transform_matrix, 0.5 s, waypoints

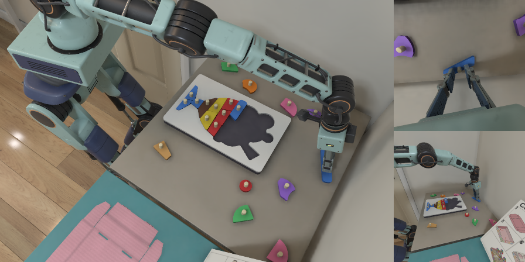R 792 -48 786, 25 -2 -97, 7 100 0, 29. Base. Camera 563 -558 1634, -16 49 -86, 95 31 0
matrix: -0.965 0.069 0.254 0.792 0.065 0.998 -0.020 -0.048 -0.255 -0.003 -0.967 0.786; gripper: 0.029
base: 0.000 0.000 0.000

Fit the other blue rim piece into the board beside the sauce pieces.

matrix: -0.964 0.069 0.255 0.793 0.066 0.998 -0.022 -0.048 -0.256 -0.004 -0.967 0.778; gripper: 0.024
